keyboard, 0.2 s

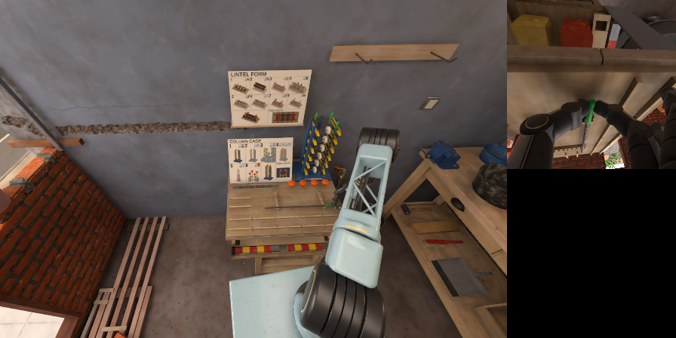R 496 1037 659, -49 86 -17, 10 -14 -98, 3, tips 0 -14 175, 30 106 171, 0 12 177, -30 107 171. Base. Camera 1079, 0 74 67, 100 0 0

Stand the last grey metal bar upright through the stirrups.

> r4 l1 x3 index 0 -4 2 ring 0 1 -1
